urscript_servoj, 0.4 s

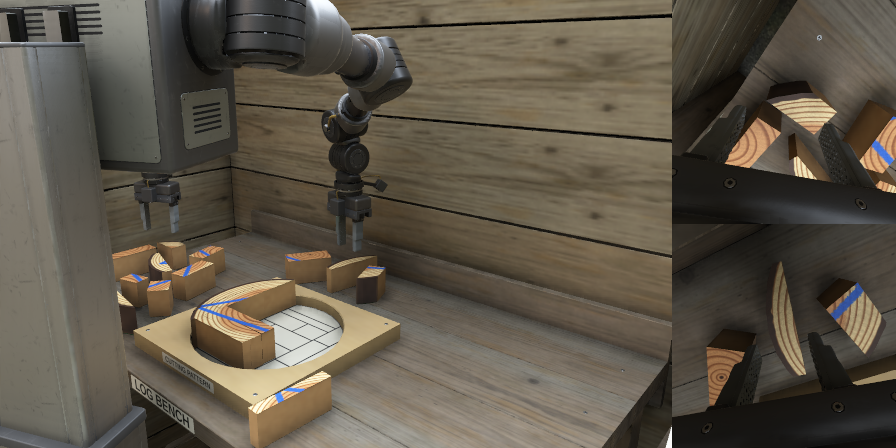R joints 81 12 -120 59 -58 8 -5, 606 -192 109, 0 0 -100, -55 -84 0, 49. L joints 77 30 -109 65 -62 0 -53, 586 326 109, 0 0 -100, 0 -100 0, 76. Torso joints 943. Base. Camera -651 -613 556, 90 32 -29, 34 -94 -1
servoj([1.4078, 0.2054, -2.0918, 1.0224, -1.0083, 0.1383, -0.0946]) # right
rq_move(142) # right
servoj([1.3500, 0.5212, -1.9075, 1.1320, -1.0878, 0.0086, -0.9204]) # left
rq_move(80) # left
set_torso([0.943])
set_base([0.000, 0.000, 0.0000])

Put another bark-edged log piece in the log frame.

servoj([1.3489, 0.1681, -2.1135, 0.9215, -0.9695, 0.1536, -0.1325]) # right
set_base([0.000, 0.000, -0.0002])
